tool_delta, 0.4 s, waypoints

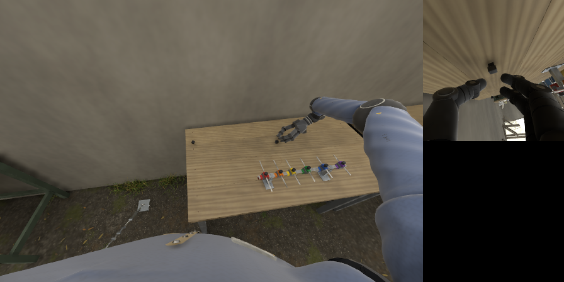R 500 768 678, -75 64 -17, -2 -28 -96, 28, tips 0 -26 176, 15 24 178, -15 24 178. Base. Camera 829, 0 77 64, 100 1 0

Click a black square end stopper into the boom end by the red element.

R510498514502500502499t500500500i500500500m500499500 B500500500
